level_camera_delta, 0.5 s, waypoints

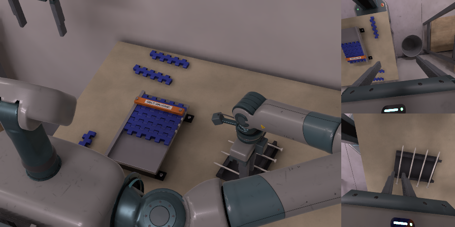R 123 1149 747, 0 100 0, 52 0 85, 24. L -446 905 1120, 0 100 0, -93 0 38, 128. Base. Camera 1215, -6 76 64, 100 8 0

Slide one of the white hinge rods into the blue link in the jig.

R500530502500500500500 L500500499 B500500500
